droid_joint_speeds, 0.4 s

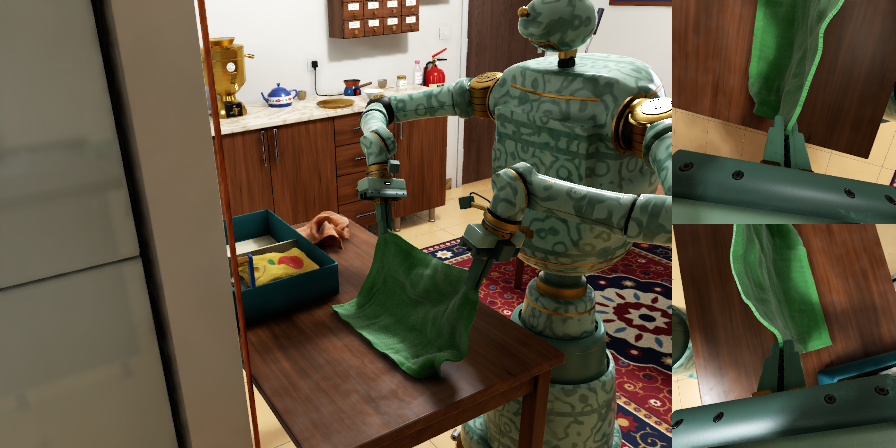R joints 79 57 -84 120 97 -65 -14, 452 -148 966, 22 47 -85, 97 0 25, 3. L joints 75 52 -76 121 97 -92 3, 452 170 966, 24 -22 -95, -97 1 -25, 3. Torso joints 341. Base. Camera 1138 946 1520, -42 -82 -38, -88 47 -5

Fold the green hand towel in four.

[-0.13, 0.10, -0.14, 0.20, -0.06, 0.05, 0.13, 1.00, -0.14, 0.09, -0.12, 0.20, 0.01, 0.01, 0.15, 0.98, 0.001, 0.000, 0.000, 0.000]
